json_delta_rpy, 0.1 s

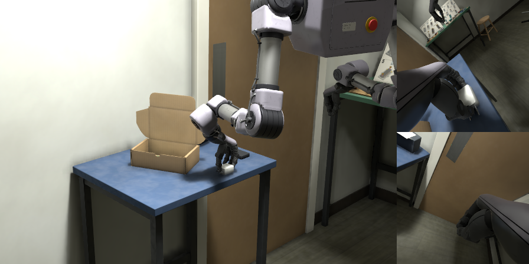R 313 -291 139, 2 -6 -100, 100 4 1, 0, tips 14 39 124, 21 49 125, 5 49 125, -11 51 122, -29 52 109. L 256 233 32, 0 1 -100, -25 97 1, 43, tips 15 -13 125, 23 -71 125, 5 -72 126, -12 -64 122, -32 -66 109. Base. Camera -1322 1207 796, 83 -45 -33, -48 -88 0

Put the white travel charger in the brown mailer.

{"left": {"position": {"x": 7.8, "y": 10.3, "z": 10.0}, "rotation": {"roll": 0.0, "pitch": 0.0, "yaw": 2.0}, "grip": 0.30}}
